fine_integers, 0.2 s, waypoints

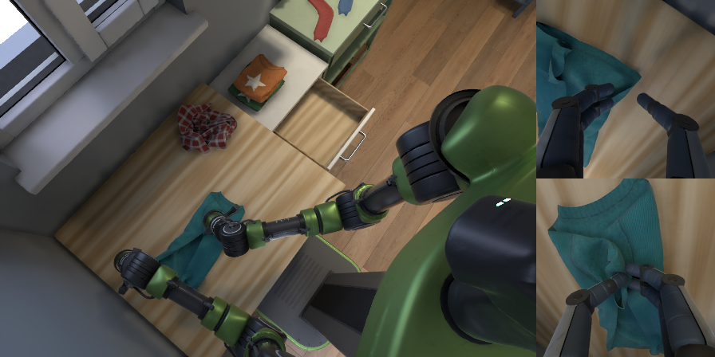R 421 61 797, 14 0 -99, -99 10 -14, 0, tips 0 -4 141, 12 8 145, -12 8 145. L 513 294 829, -1 0 -100, 94 34 -1, 31, tips 0 25 145, 12 -24 146, -12 -24 147. Base. Camera 210 106 1918, 15 -24 -96, -79 -61 3
42069,6115,79697,-20304,22541,-1383,0,0,-435,14060,1151,774,14453,-1151,781,14461,51261,29429,82885,-18012,-25633,189,3139,0,2467,14535,1151,-2370,14624,-1151,-2394,14679,0,0,0

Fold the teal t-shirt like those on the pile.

42080,6125,79724,-20288,22525,-1397,0,0,1063,13242,1152,-717,13735,-1151,-707,13757,51252,29498,82739,-18014,-25634,195,3085,0,2459,14539,1152,-2304,14619,-1152,-2354,14698,-7,0,-1
